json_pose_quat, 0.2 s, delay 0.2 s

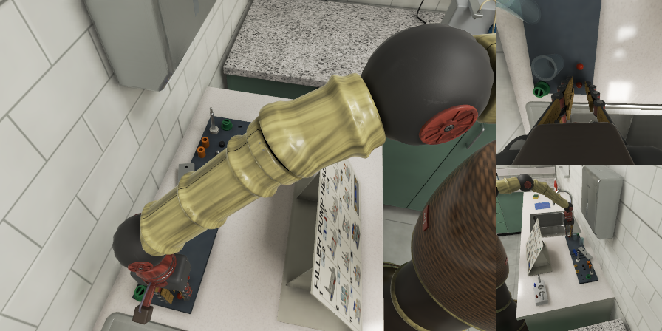R 698 349 45, -1 0 -100, -98 -18 1, 25. Base. Camera 480 479 779, 21 -56 -81, -94 -33 -1
{"arm": {"position": [0.698, 0.349, 0.045], "rotation": [0.003, 0.768, -0.640, -0.002], "gripper": 0.025}, "base": [0.000, 0.000, 0.000]}

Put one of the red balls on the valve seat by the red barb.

{"arm": {"position": [0.698, 0.349, 0.039], "rotation": [0.001, 0.768, -0.640, -0.002]}}
